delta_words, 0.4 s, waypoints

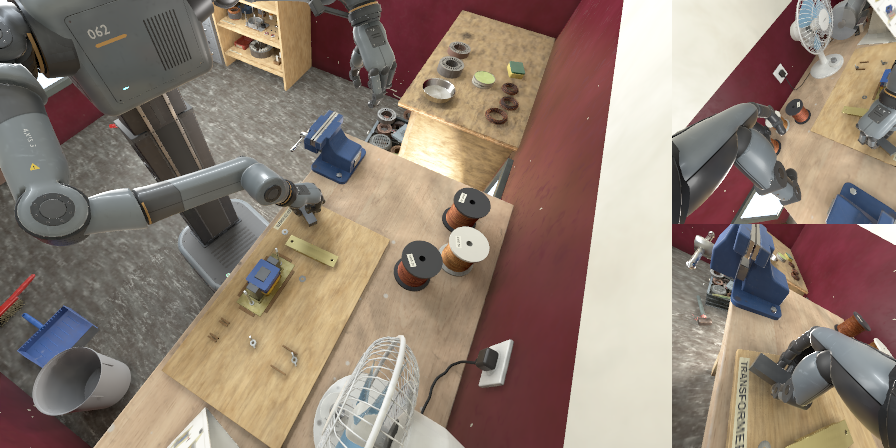R -50 747 488, 0 100 0, 86 0 51, 20, tips 17 27 123, 25 64 124, 6 64 124, -13 40 60. L 90 455 609, 0 100 0, -52 0 85, 35, tips 17 -11 112, 27 -82 114, 6 -44 75, -13 -40 67. Camera 790, 4 86 51, 100 -5 0

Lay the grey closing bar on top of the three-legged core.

R left 7 up 74 near 17 tipaway 0 close 15t503524492i499487496m500487495r500501498 L left 1 close 1t500499499i500501500m500500500r500500500
